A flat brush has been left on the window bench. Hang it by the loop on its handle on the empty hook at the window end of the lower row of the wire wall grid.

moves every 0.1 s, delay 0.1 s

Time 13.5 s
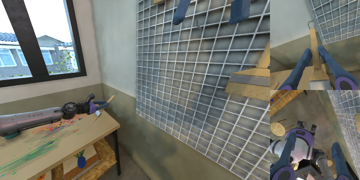C521 R537487304500600500600500498100e577470246 L458575387564517575574513434019e373550284

L543470483508505494500
L542469483508505494500e509505510
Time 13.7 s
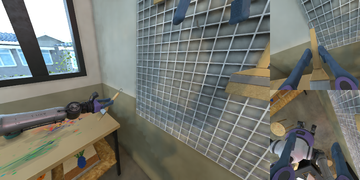C521 R537487304500600500600500498100e577470246 L465570384566511574573514433019e375549287

L542470483508505494500
L542469482508505494500
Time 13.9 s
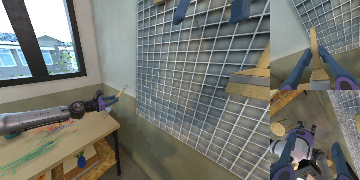C521 R537486304500600500600500498100e576470246 L475562380570504572571515431019e377550289

L542468481507505494500
L541468481507504493500
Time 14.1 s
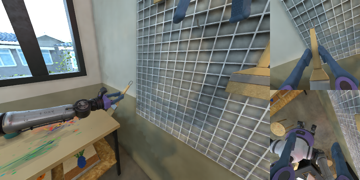C521 R537486304500600500600500498100e576470246 L484555376572496569569516429019e380549292

L540468481507504492500
L540468481507504492500
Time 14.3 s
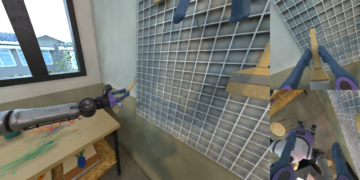C521 R536486304500600500600500498100e576470246 L493548372574488566567516428019e385549296

L539468481507504492500
L539467481507503492500
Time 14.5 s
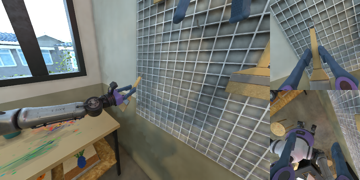C521 R536486304500600500600500498100e576470246 L502541368575480563566516427019e390550299

L539466481506502491500
L538465481505502490500
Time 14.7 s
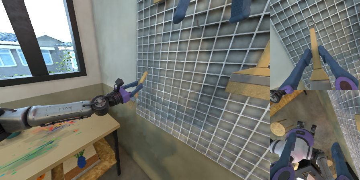C521 R537486304500600500600500498100e576470246 L511533364575473561566515426019e396549303

L537464482505502490500
L536464482505501489500
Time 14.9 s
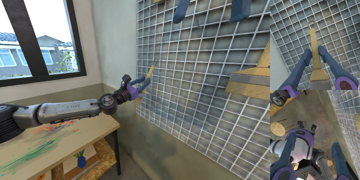C521 R537486304500600500600500498100e576470246 L519526360573465558565513425019e404549307

L536463483504500488500
L535463483503498488500e544493512
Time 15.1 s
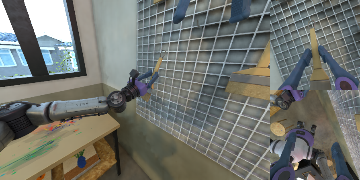C521 R537486304500600500600500498100e576470246 L528517356570456556566510426019e413549310

L534463484503497487500e548492510
Re501499499 L530465486502497487500
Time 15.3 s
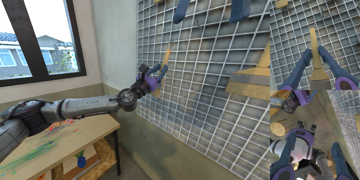C521 R536487304500600500600500498100e577469246 L535509352564449557568505427019e424547312

L524471489501497489500
L516479493500497492500
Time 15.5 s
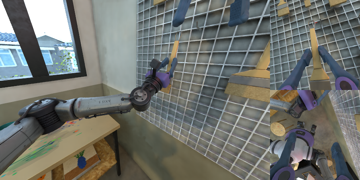C521 R537487304500600500600500498100e576470246 L542502349558442557570499428019e433547313

L510485495500498495500
L505494497500499497500
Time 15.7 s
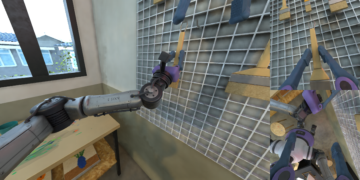C521 R537486304500600500600500498100e576470246 L545498348553439559571495430019e437546313

L501499499500500499500
hold
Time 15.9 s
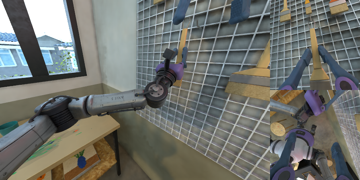C521 R537487304500600500600500498100e577470246 L546497347552438559572494430019e438547313

hold
L503498500
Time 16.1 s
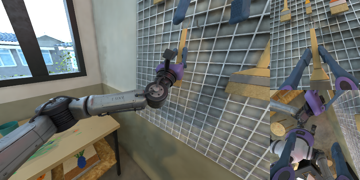C521 R537487304500600500600500498100e577470246 L546497347552438559571494430019e438547313

L507496501501500500500
L513495502
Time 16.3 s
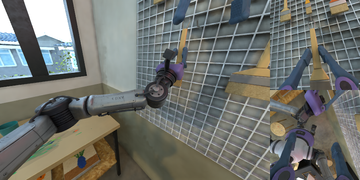C521 R536487304500600500600500498100e577470246 L547496348552438559571494430019e440546313

L518494503501500499500
L519493505501499499500
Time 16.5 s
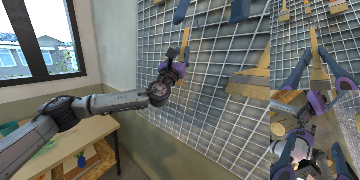C521 R536487304500600500600500498100e577470246 L550495348552438558571495430019e444546313

L517494506
L514498507
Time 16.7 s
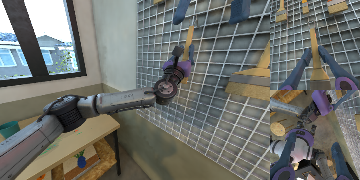C521 R536487304500600500600500498100e576470246 L554494350551437558572495431019e448545312

L512501508
L510505508
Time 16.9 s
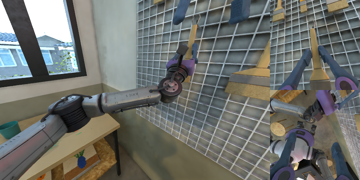C521 R537487304500600500600500498100e577470246 L557493351551437558572495431019e452545312

L509507508
L509508508e509501498
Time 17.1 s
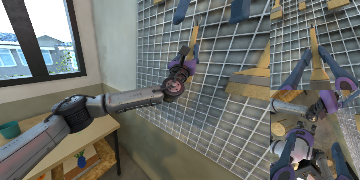C521 R537487304500600500600500498100e577470246 L559495353551437558572495431019e454546311

L508508508e507500498
L507507507
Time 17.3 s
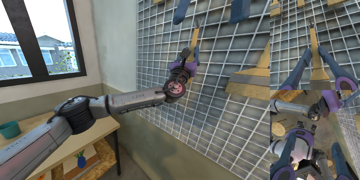C521 R537486304500600500600500498100e577470246 L561496355551437558572495431019e455545311

L507506506
L505505505
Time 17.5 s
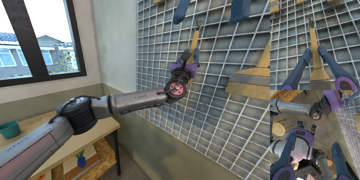C521 R537486304500600500600500498100e576470246 L563498356551437558572495431019e457546310

L503503503
L502501501
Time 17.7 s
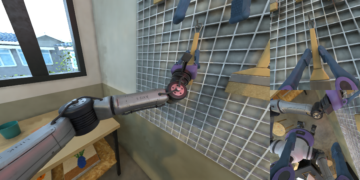C521 R537486304500600500600500498100e576470246 L564499357551437558572495431019e458546310

hold
hold
